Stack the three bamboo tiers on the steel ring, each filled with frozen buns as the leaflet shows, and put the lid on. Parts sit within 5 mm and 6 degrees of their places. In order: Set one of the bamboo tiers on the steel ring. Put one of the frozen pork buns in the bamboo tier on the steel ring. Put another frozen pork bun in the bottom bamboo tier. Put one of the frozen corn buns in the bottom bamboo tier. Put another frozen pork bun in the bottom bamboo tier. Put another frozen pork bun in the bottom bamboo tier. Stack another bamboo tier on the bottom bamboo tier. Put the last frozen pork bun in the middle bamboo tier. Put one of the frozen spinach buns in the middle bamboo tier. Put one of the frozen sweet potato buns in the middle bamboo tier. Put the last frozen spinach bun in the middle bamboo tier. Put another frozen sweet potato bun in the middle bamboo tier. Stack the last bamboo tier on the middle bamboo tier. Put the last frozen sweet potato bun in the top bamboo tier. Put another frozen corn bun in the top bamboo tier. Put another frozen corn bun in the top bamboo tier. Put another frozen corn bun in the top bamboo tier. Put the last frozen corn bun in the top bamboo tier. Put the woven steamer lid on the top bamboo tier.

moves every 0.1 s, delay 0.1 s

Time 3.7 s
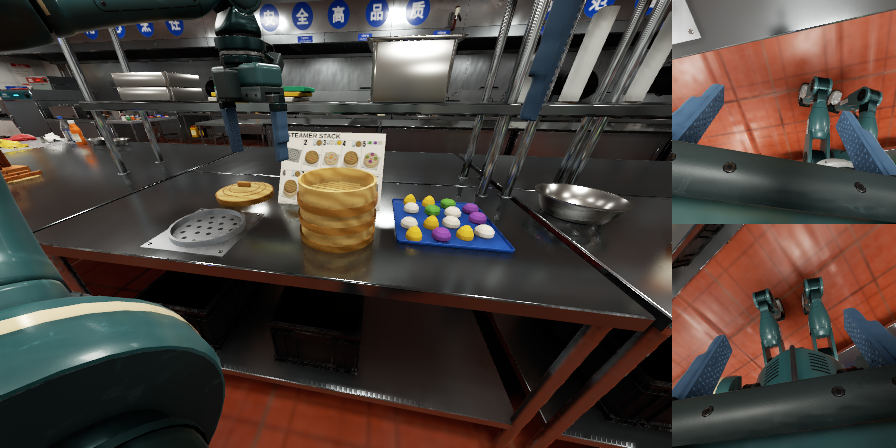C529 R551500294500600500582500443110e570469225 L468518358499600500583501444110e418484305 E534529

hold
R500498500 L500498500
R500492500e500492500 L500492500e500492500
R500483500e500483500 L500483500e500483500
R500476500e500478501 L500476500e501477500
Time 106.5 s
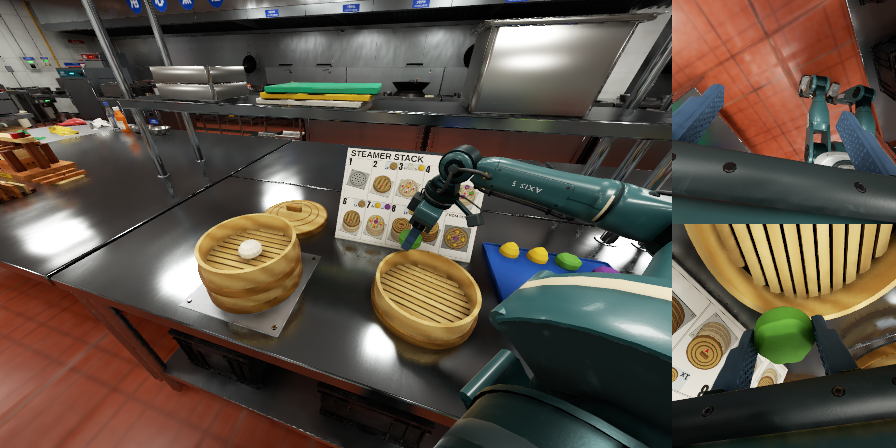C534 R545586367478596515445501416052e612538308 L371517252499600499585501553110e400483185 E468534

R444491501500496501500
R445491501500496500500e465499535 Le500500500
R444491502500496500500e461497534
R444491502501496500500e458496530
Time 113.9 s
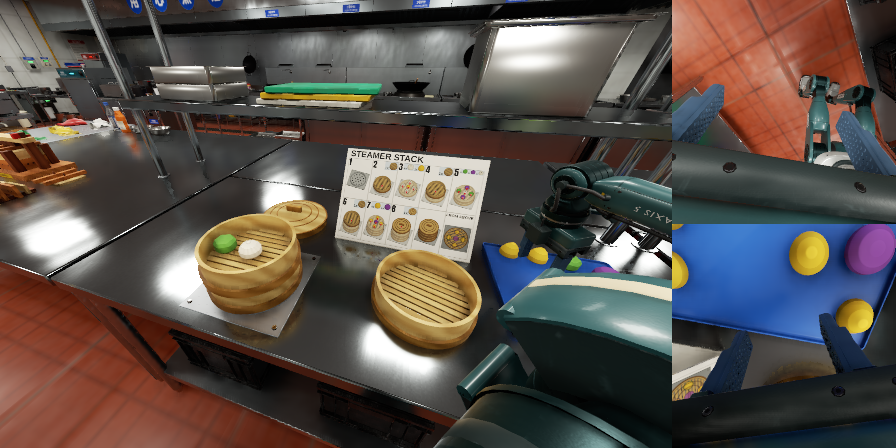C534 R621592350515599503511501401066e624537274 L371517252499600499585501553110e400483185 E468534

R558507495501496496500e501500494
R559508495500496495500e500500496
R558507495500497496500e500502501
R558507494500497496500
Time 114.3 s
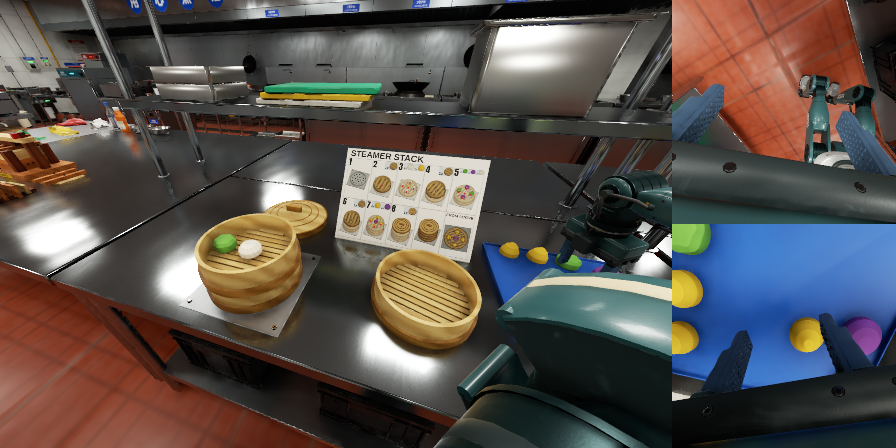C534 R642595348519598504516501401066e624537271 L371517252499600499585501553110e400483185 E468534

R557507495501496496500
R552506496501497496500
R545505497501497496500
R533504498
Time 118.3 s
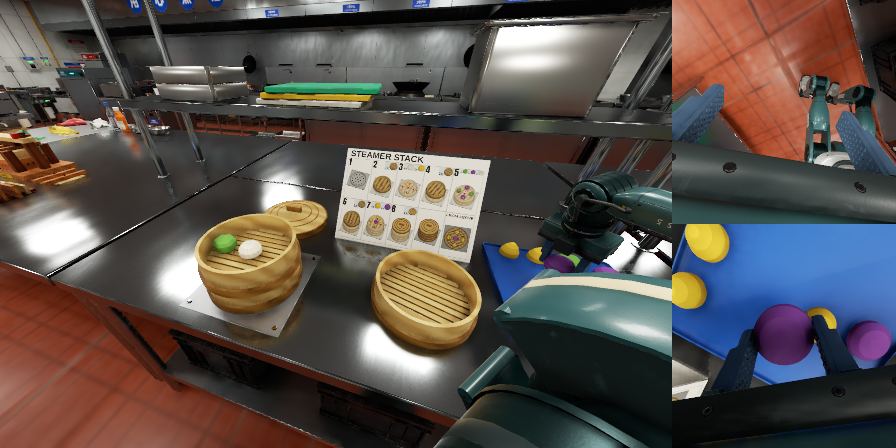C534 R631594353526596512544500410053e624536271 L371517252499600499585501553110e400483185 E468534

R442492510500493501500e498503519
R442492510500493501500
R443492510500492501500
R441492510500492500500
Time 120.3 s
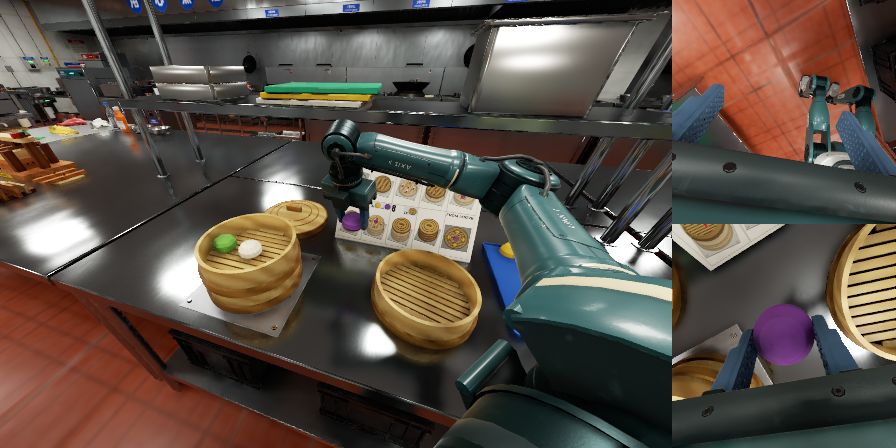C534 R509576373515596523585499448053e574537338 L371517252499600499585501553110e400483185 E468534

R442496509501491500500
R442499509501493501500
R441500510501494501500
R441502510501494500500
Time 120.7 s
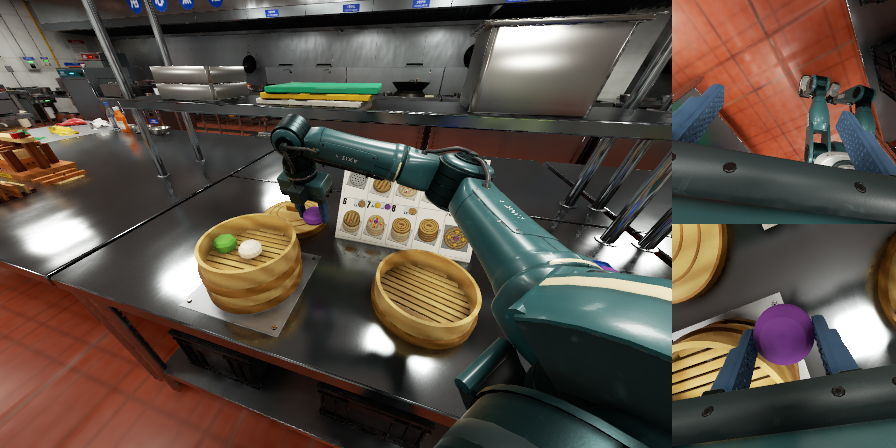C534 R485575377512596525591499459053e552536343 L371517252499600499585501553110e400483185 E468534

R442503510500494500500
R447505509500493501500
R454505508501494501500
R465504507501495501500
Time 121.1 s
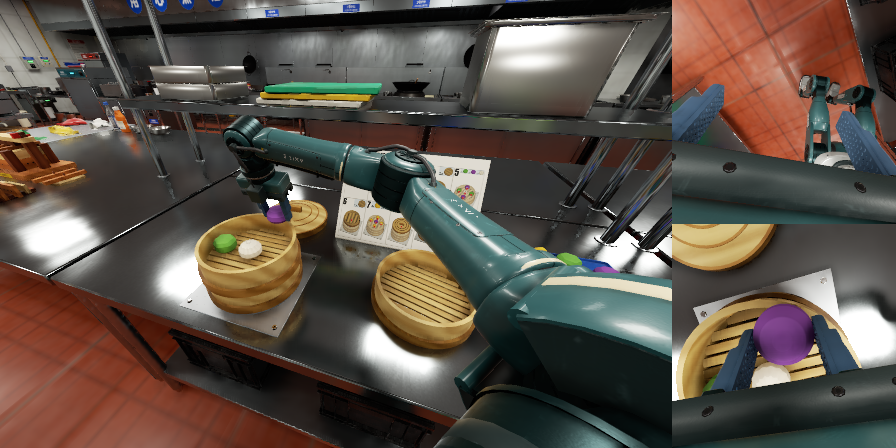C534 R464576381510596525594499466053e528534341 L371517252499600499585501553110e400483185 E468534

R477503505
R489502503501498501500
R497501501501499500500
hold
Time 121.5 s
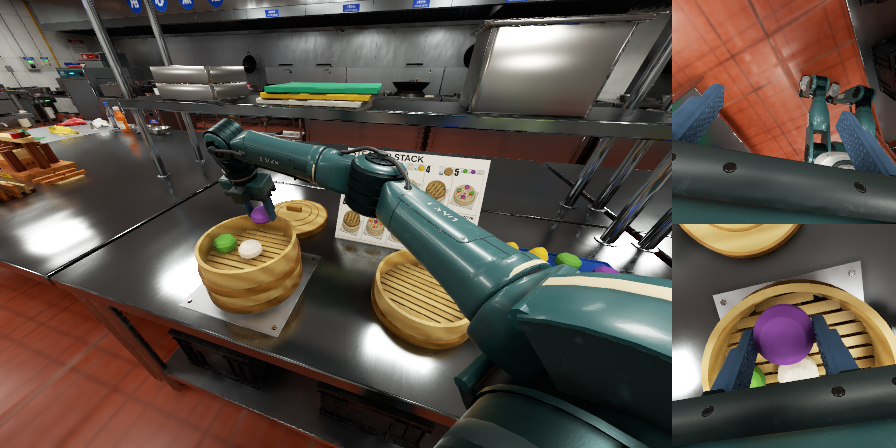C534 R453578383508596527596500471053e517534337 L371517252499600499585501553110e400483185 E468534

hold
R500508501
R500517501
R500525501
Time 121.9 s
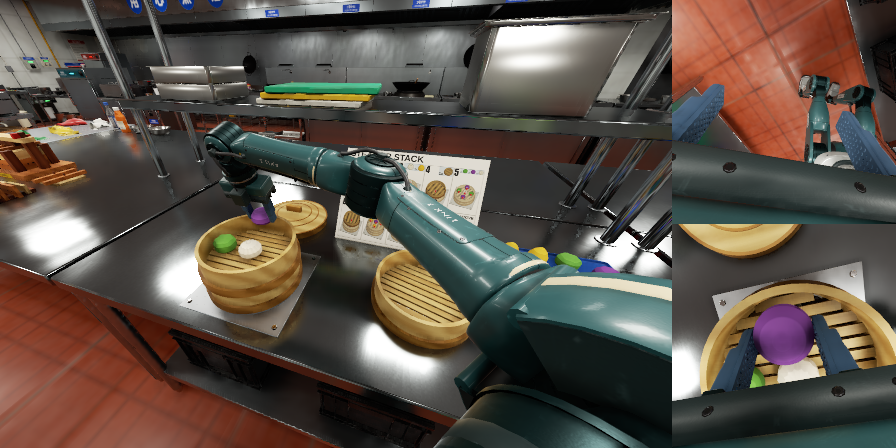C534 R453580383508596527596500471053e517535337 L371517252499600499585501553110e400483185 E468534

R500527500
R500523500
R500516500
R500510500
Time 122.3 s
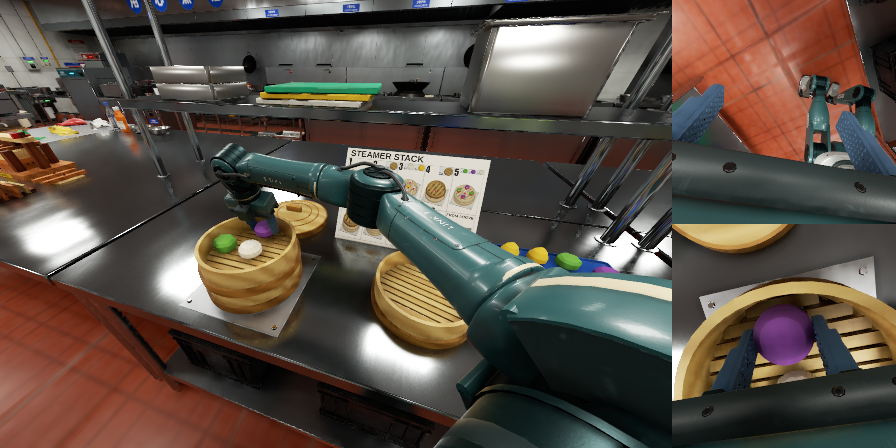C534 R453590383508596527596500471053e517540337 L371517252499600499585501553110e400483185 E468534

R500508499500500500515
R500505500
hold
hold
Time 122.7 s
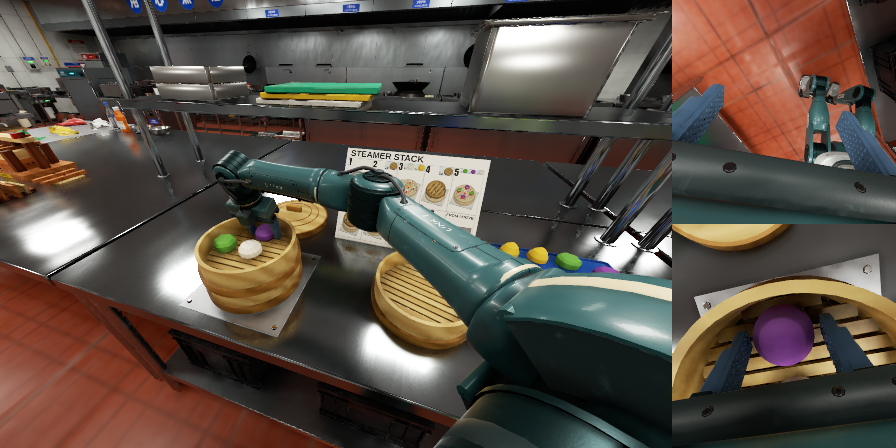C534 R453593383508596527596500471068e517541338 L371517252499600499585501553110e400483185 E468534

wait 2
R500489500
R502477500
R508465499
R517462499500501500495
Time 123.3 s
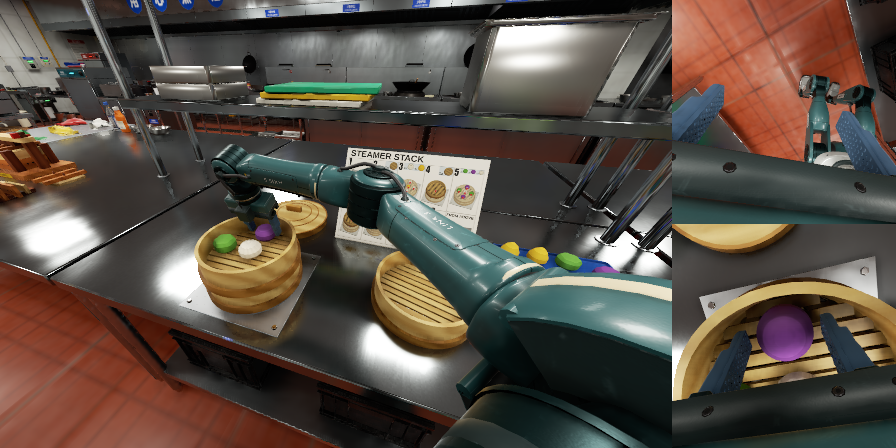C534 R453590383508596527596500471068e517539338 L371517252499600499585501553110e400483185 E468534

R534473500500503499500
R548488500500505499500
R556497499501506499500
R558499498501506499500
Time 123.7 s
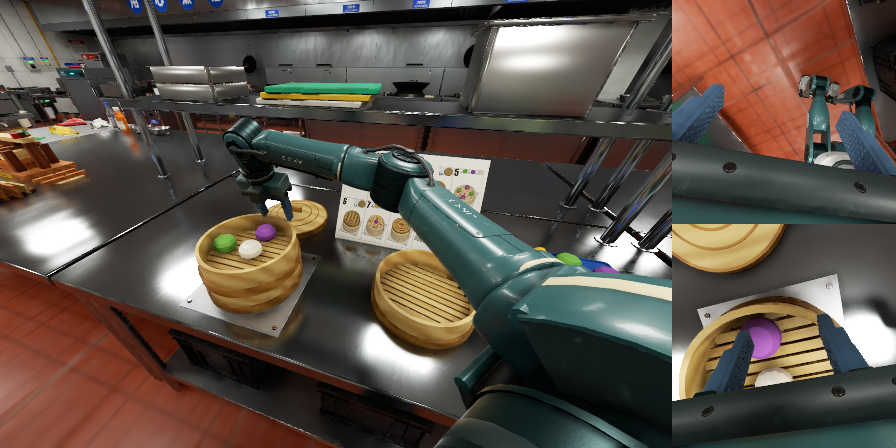C534 R466577383510596527595499468063e530534342 L371517252499600499585501553110e400483185 E468534

R558501498500505499500
R557501499500505500500
R557501499500505499500
R558501498500505499500
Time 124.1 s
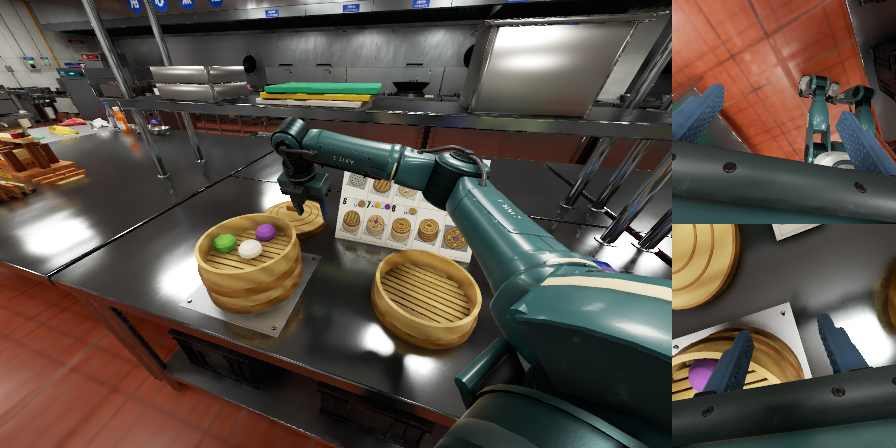C534 R487577382512595528592500462063e554535343 L371517252499600499585501553110e400483185 E468534

R557501498500505499500
R557500499501505499500
R556500499501505499500
R557500498501505499500
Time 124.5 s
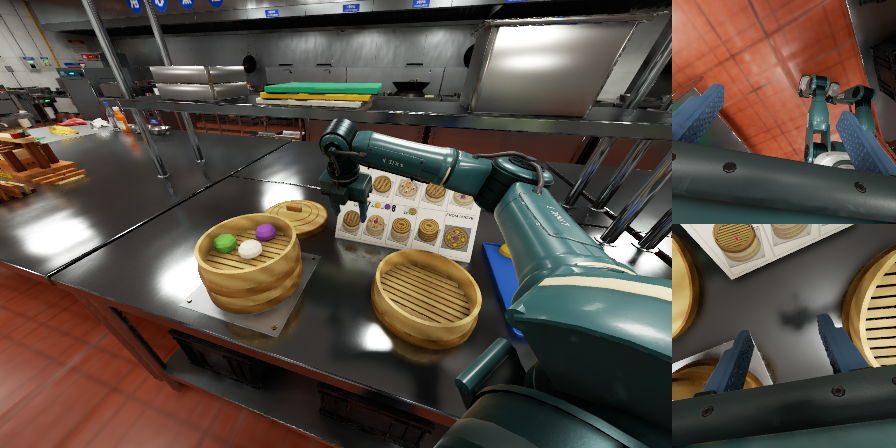C534 R514577381515595528589500454063e575536338 L371517252499600499585501553110e400483185 E468534

R557501498500505499500
R557501499500505500500
R557502499501505500500
R557502499501505499500
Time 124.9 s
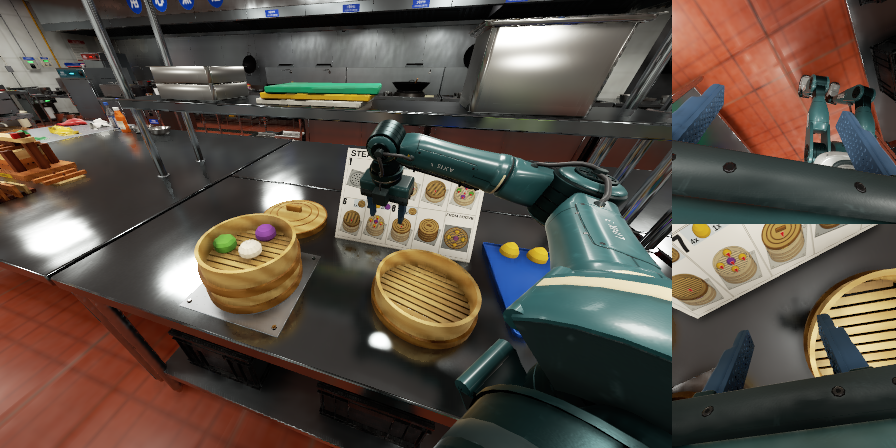C534 R538577380518594528586500448063e592537329 L371517252499600499585501553110e400483185 E468534

R557504498501505499500
R556505499500505499500
R556506498500505499500
R557507499501505499500
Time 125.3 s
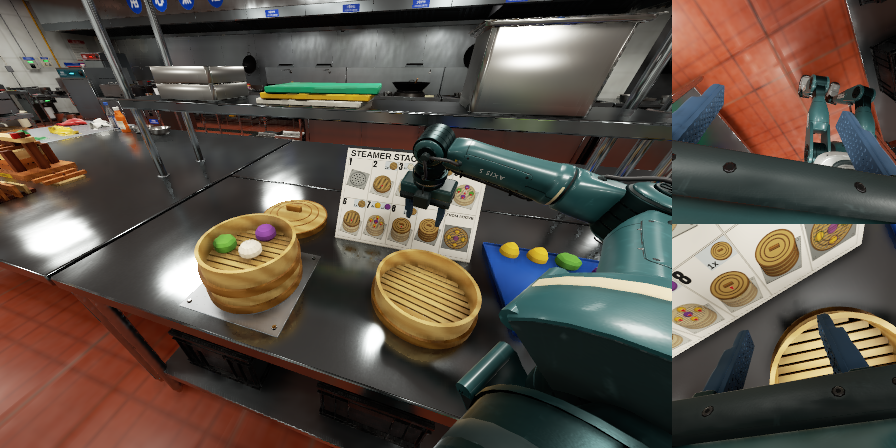C534 R561578380520594528582500442063e606538316 L371517252499600499585501553110e400483185 E468534

R556509498501505499500
R556510498501505499500
R556511498501505499500
R557511499501505499500e513501475
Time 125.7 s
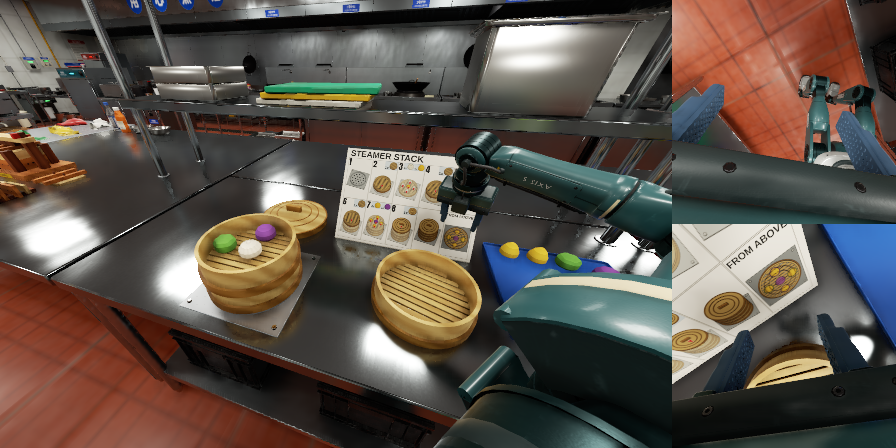C534 R585582379523593528577499437063e615537303 L371517252499600499585501553110e400483185 E468534

R556511499500505499500e511503478
R555511498501505499500
R555511498501505499500
R556512498501505499500
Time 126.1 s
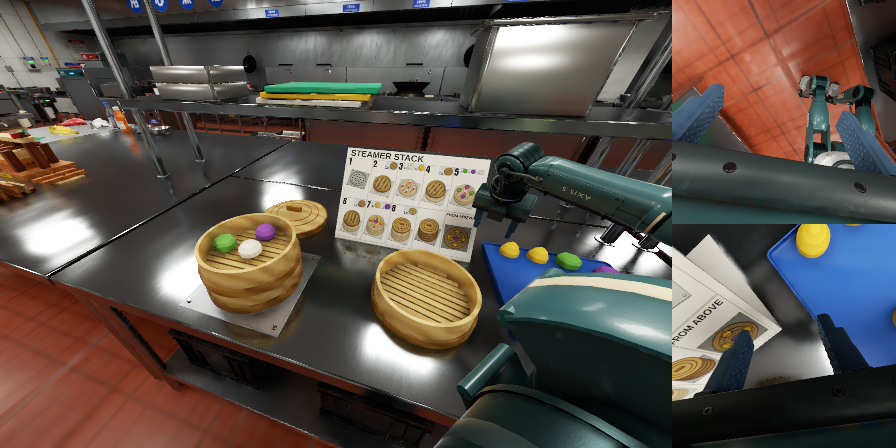C534 R608586378526593527573499431063e620538293 L371517252499600499585501553110e400483185 E468534

R555512499501505499500
R555512498501505499500e503502493
R555511498501505499500e501503497
R555511499501505499500e500503501
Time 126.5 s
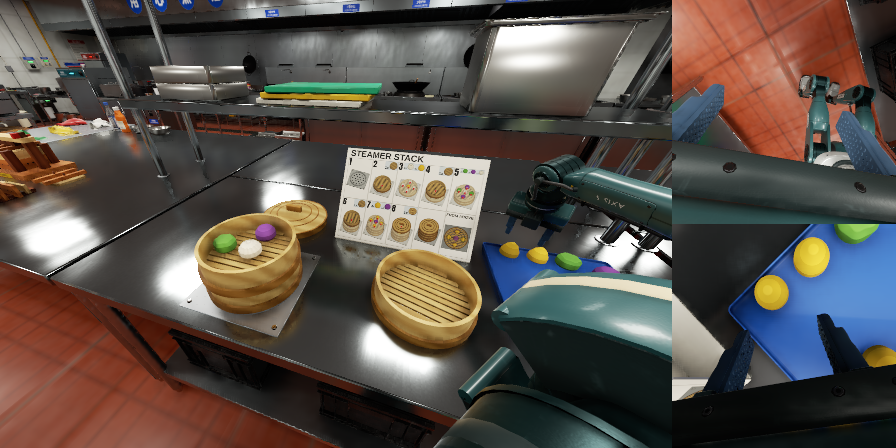C534 R629591378529592526568499427063e621537288 L371517252499600499585501553110e400483185 E468534

R555511498501505499500
R553511499501505499500
R549510499501504499500
R543508499501504499500
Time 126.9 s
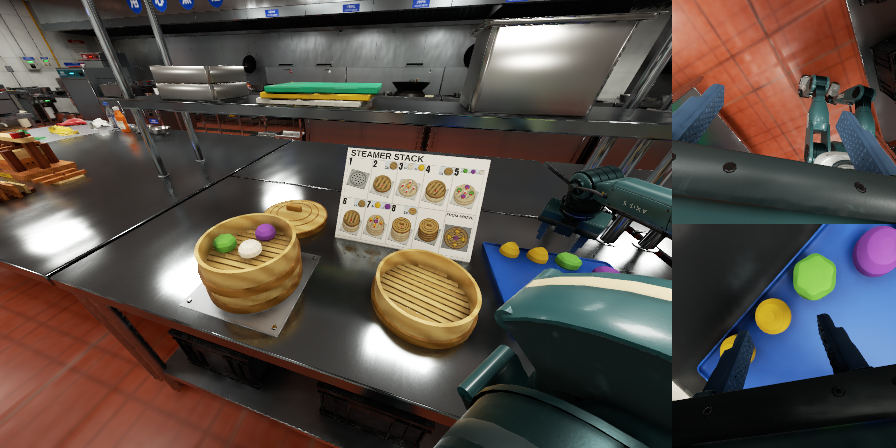C534 R652595376532592524563499422063e620538290 L371517252499600499585501553110e400483185 E468534

R531506500
R521504500500502499500
R510502501
hold
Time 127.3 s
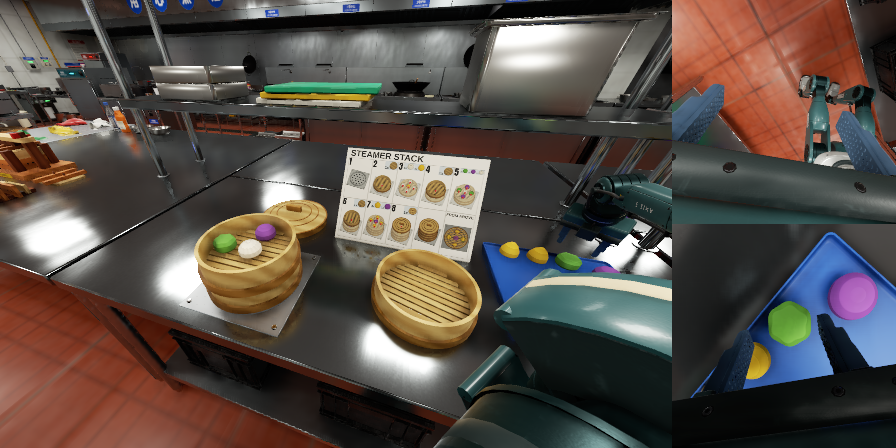C534 R669599376533591523559499419063e618539296 L371517252499600499585501553110e400483185 E468534

R500500500
hold
hold
hold
R500511500
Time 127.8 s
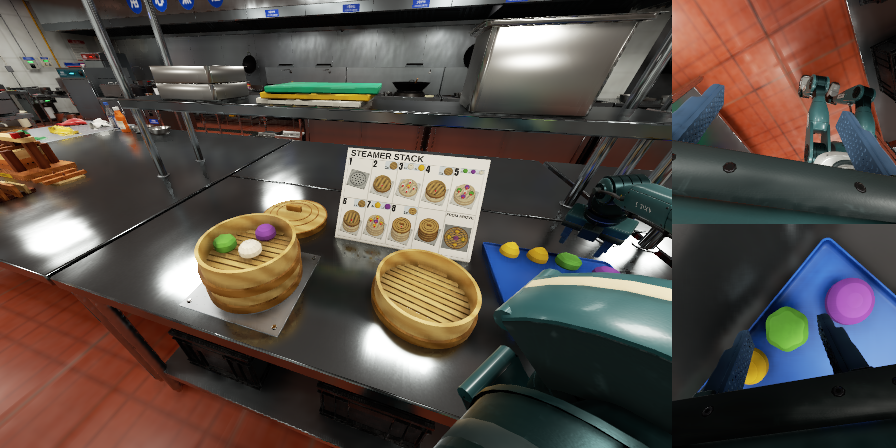C534 R670599376534591523558499419063e618539297 L371517252499600499585501553110e400483185 E468534

R500523501
R500529501
R499528501
R500522500
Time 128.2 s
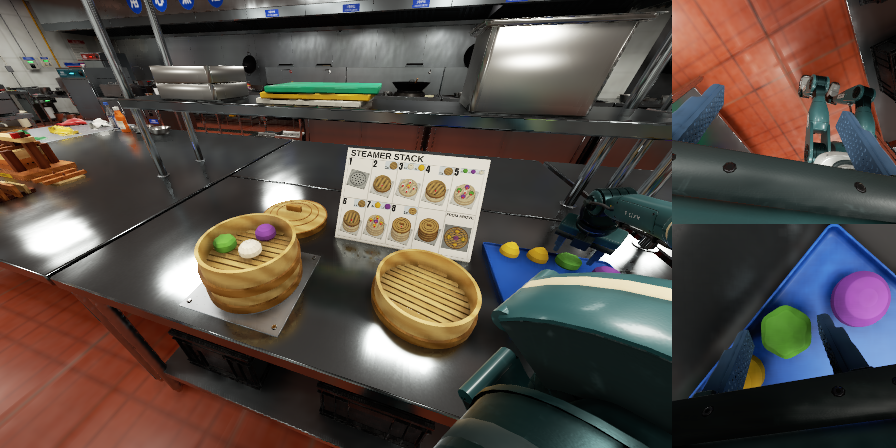C534 R670608376534591523558499419063e617539299 L371517252499600499585501553110e400483185 E468534

R500515500500500500460
R500508500500500501460
R499503500500500501460
R499501500500500500460
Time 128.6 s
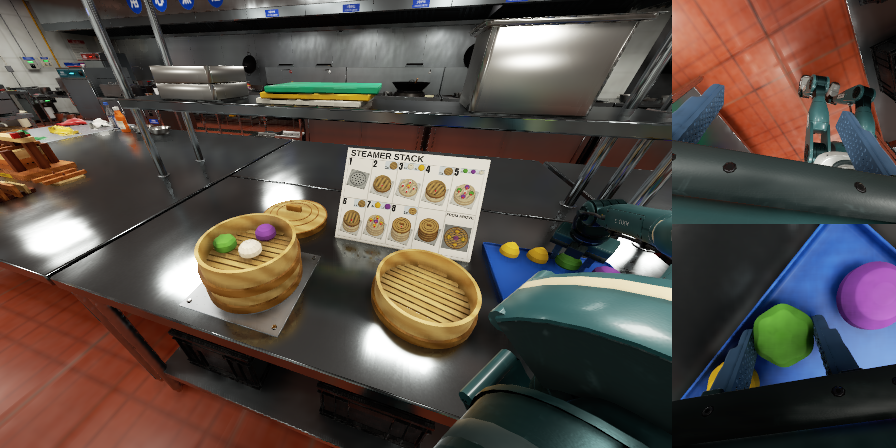C534 R670614376534591523558499419053e616540302 L371517252499600499585501553110e400483185 E468534

R500501500500500500490
R500501500500500500490
R500501500500500500490
hold
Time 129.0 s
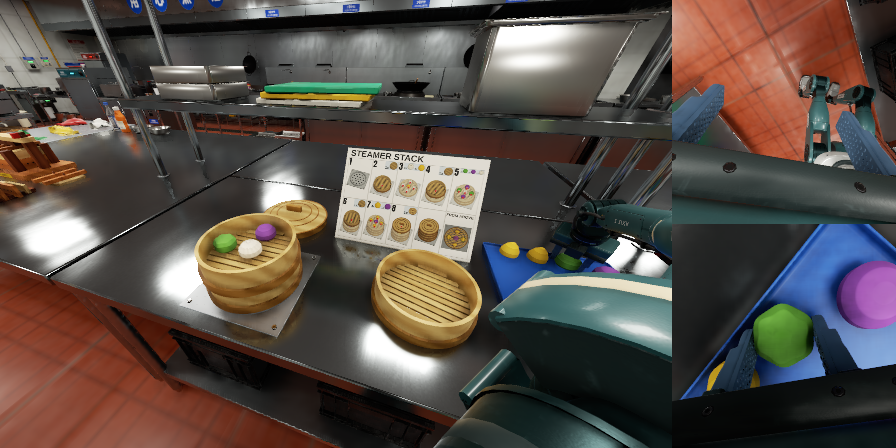C534 R670614376534591523558499419052e616540302 L371517252499600499585501553110e400483185 E468534

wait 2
R500490500
R498479500
R490468499500501500500e508497481
R479465498500502500500e510498478
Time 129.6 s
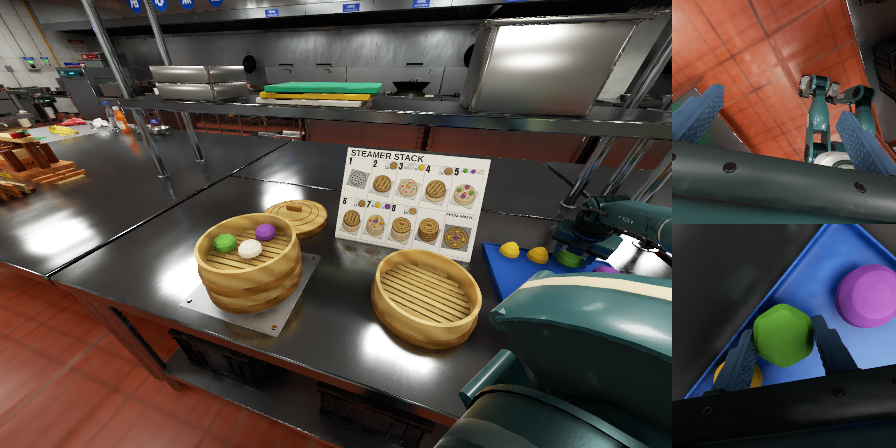C534 R670611376534591523558499419052e617539300 L371517252499600499585501553110e400483185 E468534

R465472497500504500500e510498477
R453483496500507500500
R445490495500508500500
R443492495499508500500
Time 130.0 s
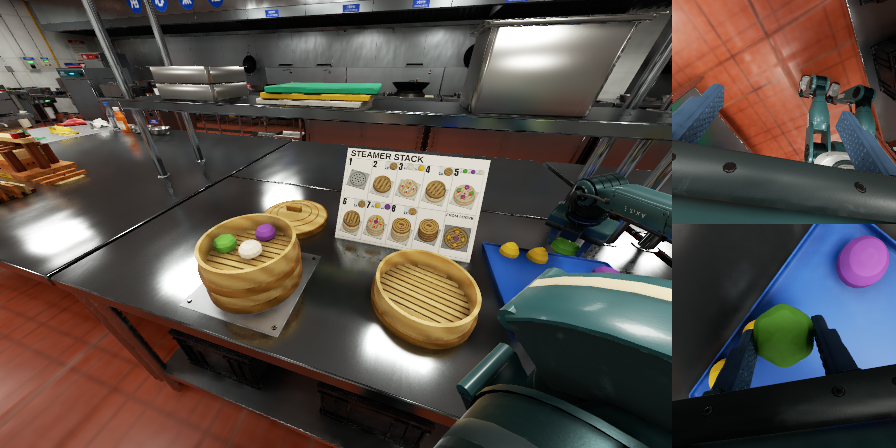C534 R656598375535591522554500416052e620538291 L371517252499600499585501553110e400483185 E468534

R444492495499507501500
R444492495500507501500e500502503
R443492495500507501500
R443492495499507500500
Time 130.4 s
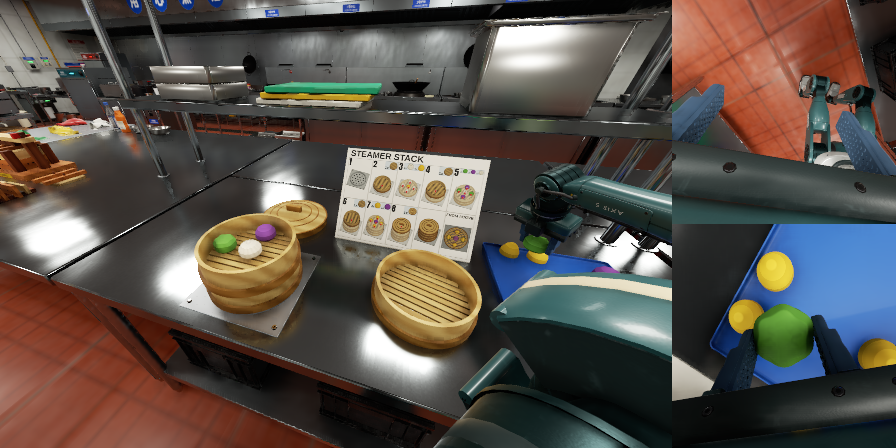C534 R633594373537591518544500410052e621537289 L371517252499600499585501553110e400483185 E468534

R443492495499507500500
R443492495499508501500
R443492495499508501500
R443492495499507500500
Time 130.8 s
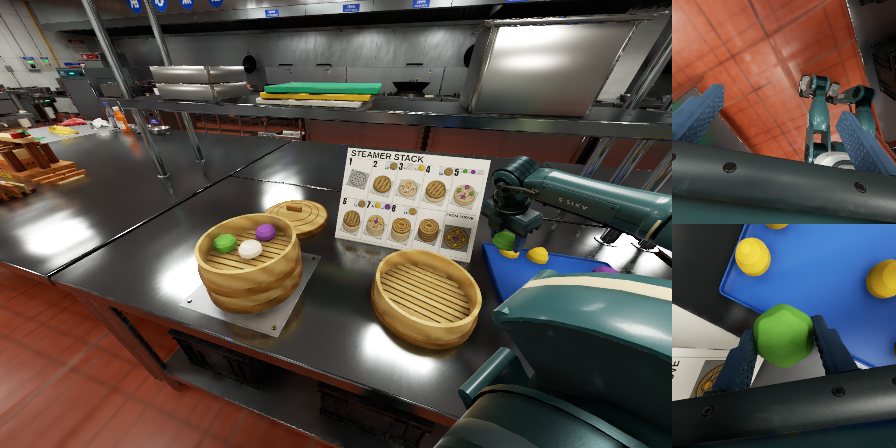C534 R610590371539591514535500406052e619537295 L371517252499600499585501553110e400483185 E468534

R444492495499507500500
R443492495500507500500
R443492495500507500500
R444491495500507500500
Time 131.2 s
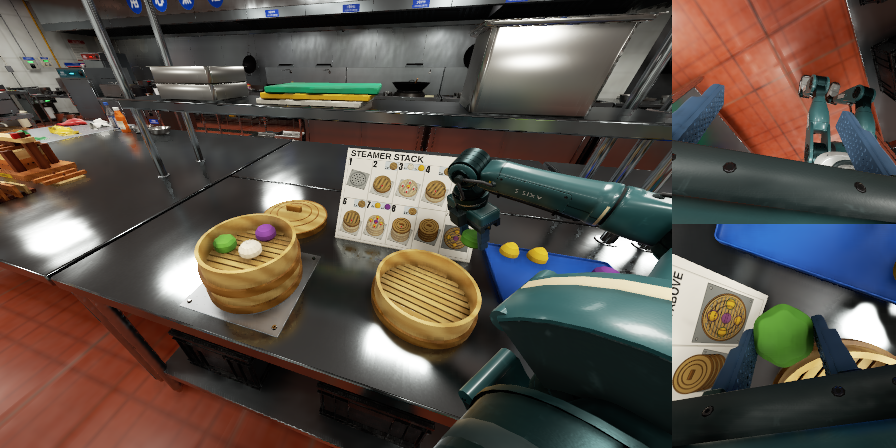C534 R587587369540591510525500403052e613538307 L371517252499600499585501553110e400483185 E468534

R444491495499507501500
R445491495500507500500e469499534 Le500500500
R445491495500507500500e466497532
R445490495500507500500e463491531 Le500500500
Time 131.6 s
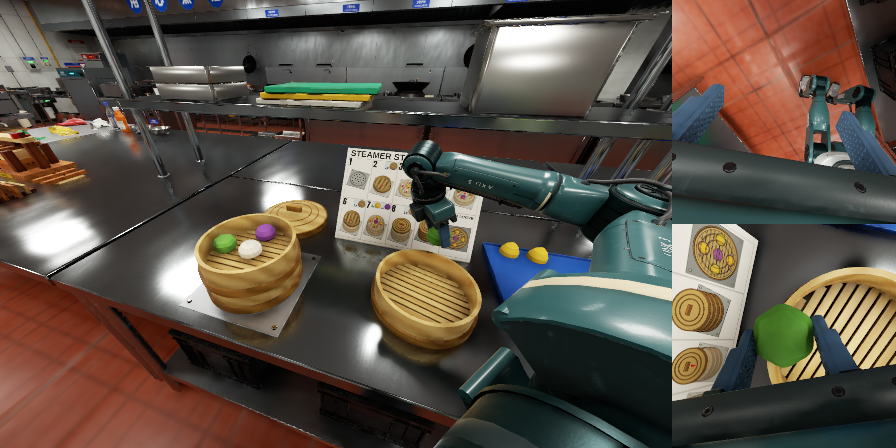C534 R566584368540591506516500401052e602539321 L371517252499600499585501553110e400483185 E468534

R444491495500507500500e460487529
R445491496500507500500e458484526
R444491495500507501500e455482523
R443491495500508501500e454479519
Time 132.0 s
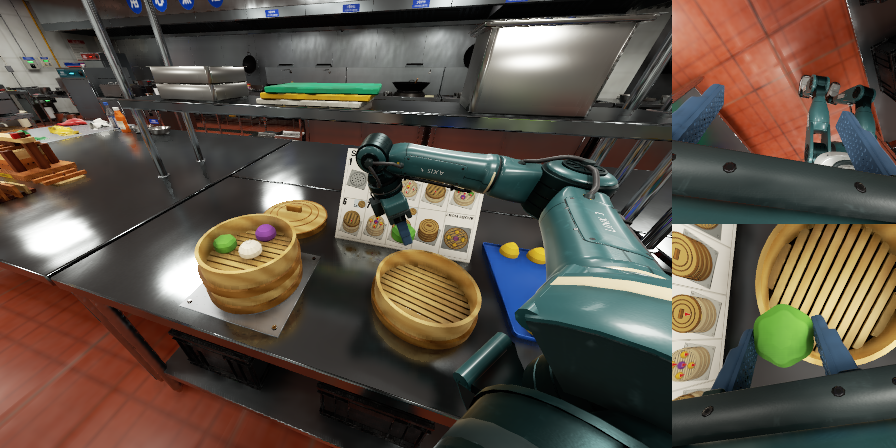C534 R543580366542591502506500400052e585534333 L371517252499600499585501553110e400483185 E468534

R444491495500509500500e451474515
R444492495500510500500e447472511
R443494495500510501500e445471506
R444496495500509501500e444473501
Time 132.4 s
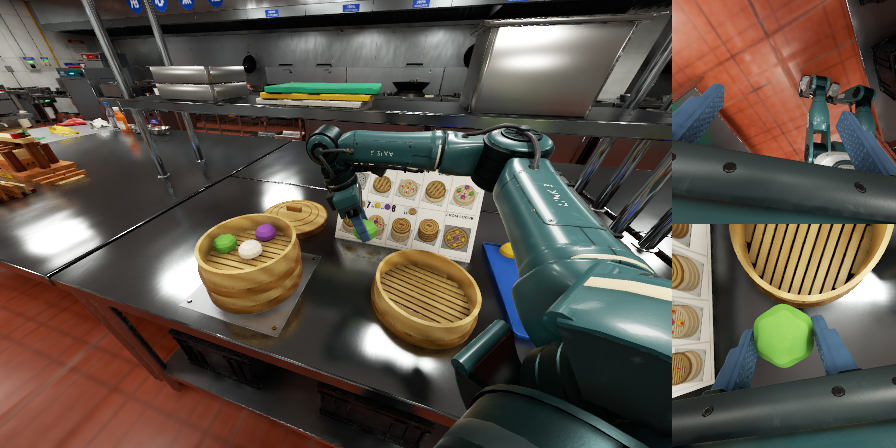C534 R516576363541591496491500400052e564524340 L371517252499600499585501553110e400483185 E468534

R444498495501507501500e443477497
R444500495501505500500e443488495
R444501496501504500500e444501494
R445503496500505501500e445508492
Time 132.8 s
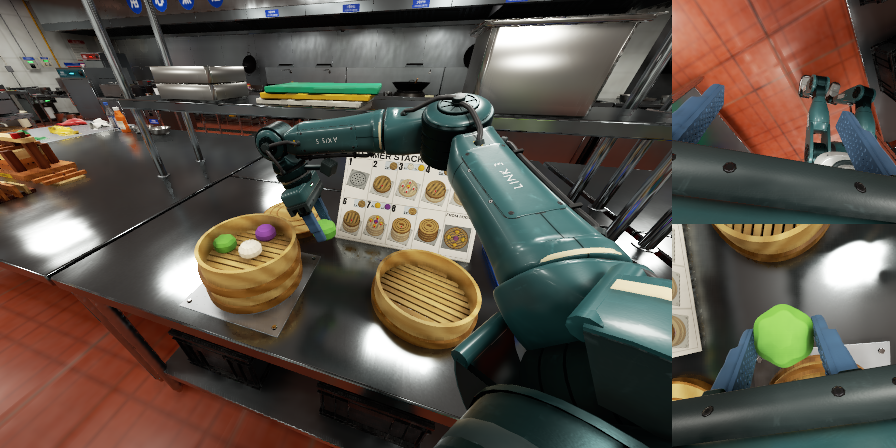C534 R496575362541591492481500402052e540515339 L371517252499600499585501553110e400483185 E468534

R450505496500505501500
R457505496500505500500
R468505497500504500500
R479504498
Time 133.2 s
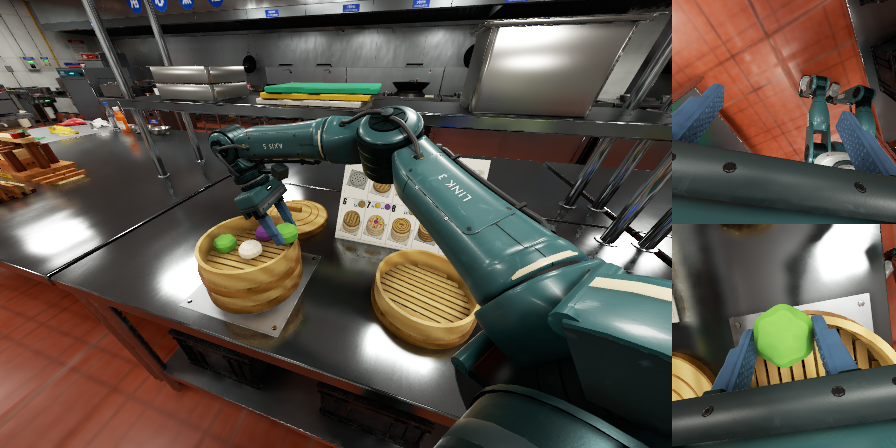C534 R472577360540591489473500404052e518519335 L371517252499600499585501553110e400483185 E468534

R490502499
hold
R500500500500501500500
hold
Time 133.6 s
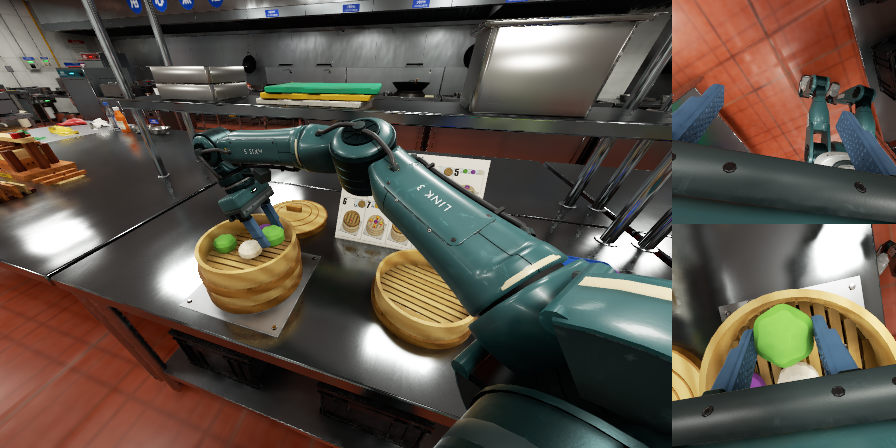C534 R466578359539591488471500404052e511522333 L371517252499600499585501553110e400483185 E468534

hold
R501509500
R502518499501499500500
R503526499
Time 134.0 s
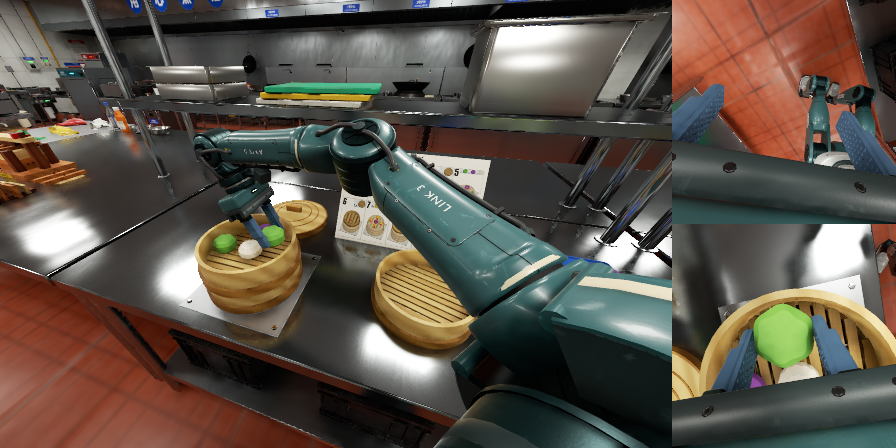C534 R466579359539591488470500405052e512522333 L371517252499600499585501553110e400483185 E468534

R501527500
R501523500
R500516500
R500510500
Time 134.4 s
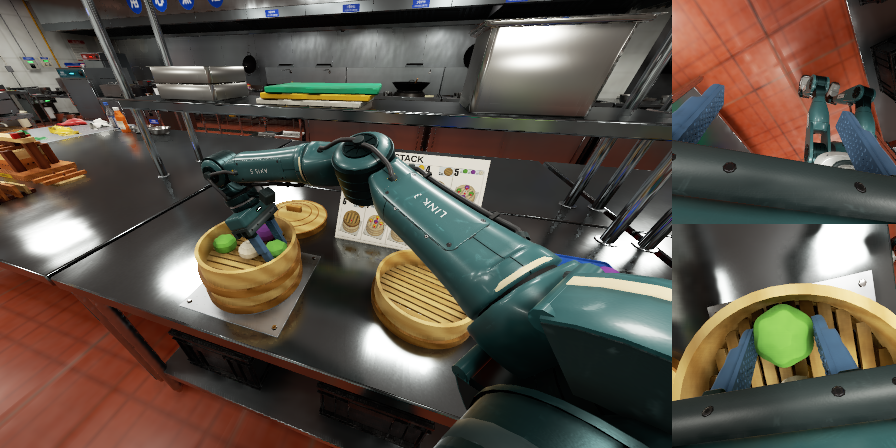C534 R467590359540591488471500404052e512527334 L371517252499600499585501553110e400483185 E468534

R500508500500500501514
R500505500
hold
hold
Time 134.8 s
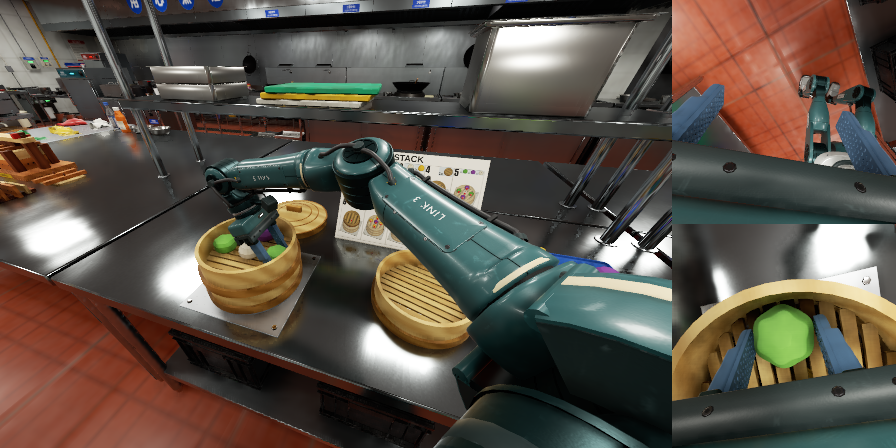C534 R467593359539591488471500404061e513529335 L371517252499600499585501553110e400483185 E468534

hold
hold
R500488500
R501476500500500500505
R508464501
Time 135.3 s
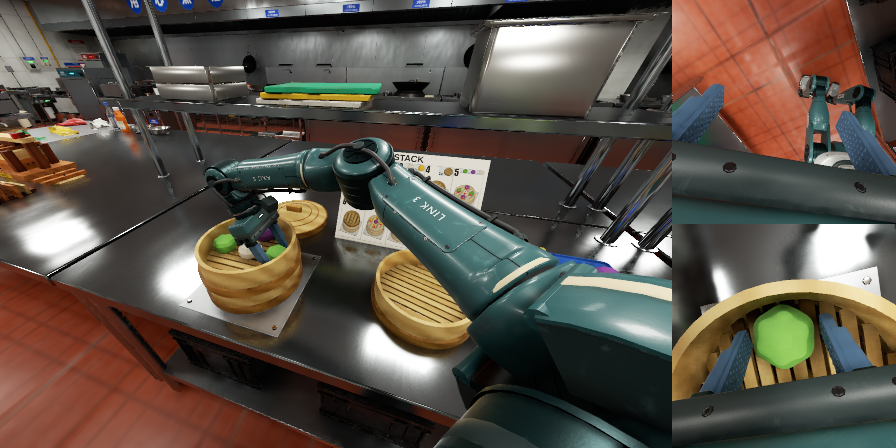C534 R467592359539591488471500404066e513528335 L371517252499600499585501553110e400483185 E468534

R519462502500498500500
R536474504500495502500
R550489504500492504500e560480513
R557498504500491504500
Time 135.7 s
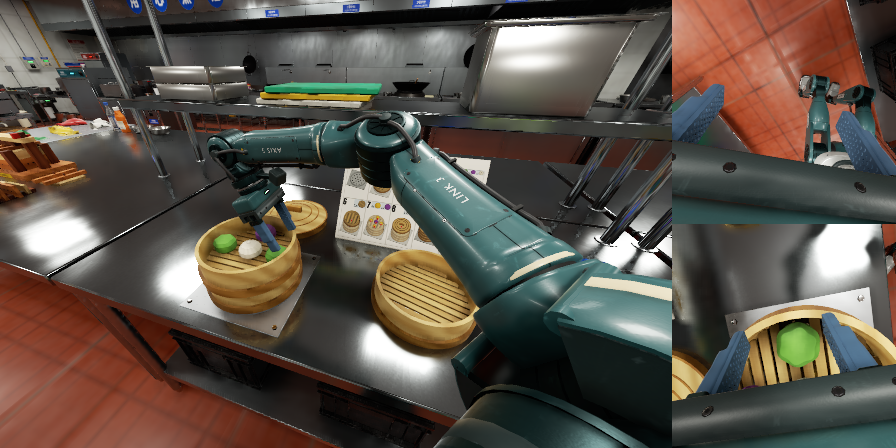C534 R475578360538592490475500403071e523519337 L371517252499600499585501553110e400483185 E468534

R558500504500491504500
R557501503500491503500
R558502501500492503500
R558503499500493503500
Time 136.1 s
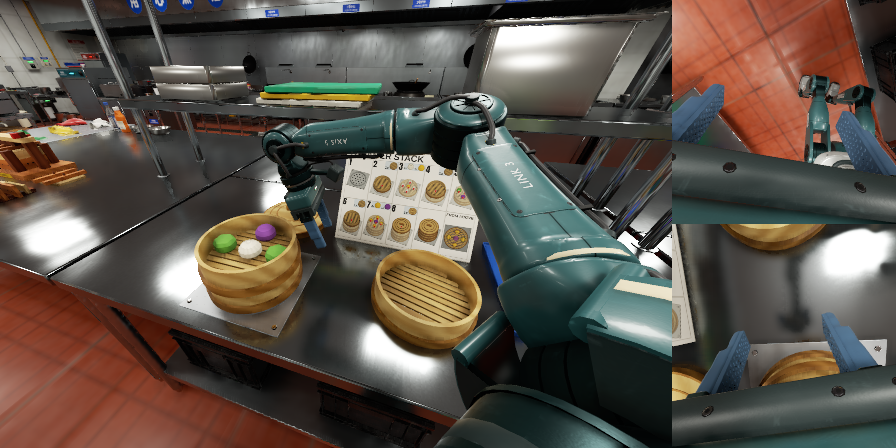C534 R495577361534594495486500401071e551515340 L371517252499600499585501553110e400483185 E468534

R558504497500493503500
R556505494500492503500
R555506492499491503500e558514478
R555508490498491504500e558518472
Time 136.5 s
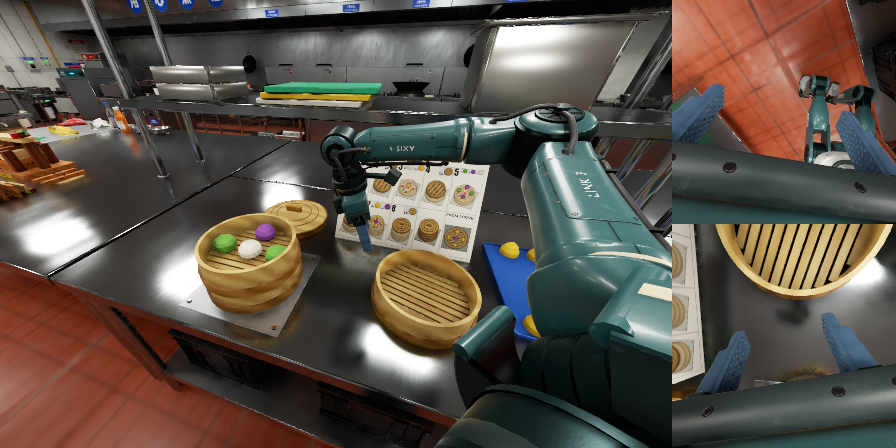C534 R519579360529596499497500400071e577519334 L371517252499600499585501553110e400483185 E468534

R556509487498490504500
R555510484498490504500
R554510483498491503500
R553510483499491503500
